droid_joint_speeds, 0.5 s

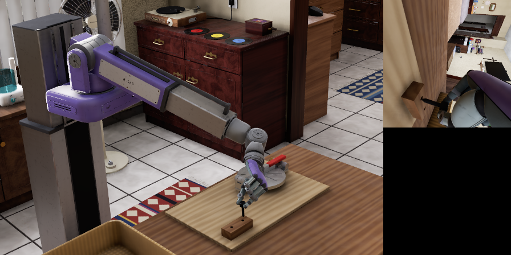R joints -8 71 208 -71 -66 35, 763 -98 96, -22 -81 -55, 96 -29 5, 0, tips 15 36 122, 16 64 123, 7 32 72, -8 28 66, -17 31 57. Torso joints 711. Base. Camera 1596 -1401 1054, -56 72 -41, 80 60 -4

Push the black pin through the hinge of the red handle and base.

[-0.08, 0.08, -0.088, 0.16, -0.08, 0.57, 1.00, 0.000, 0.000, 0.000, 0.000, 0.000, 0.000, 0.000, 0.000, -0.005, 0.000, 0.000, -0.003, 0.000, 0.000, 0.000, 0.000, 0.000, 0.000, 0.000]
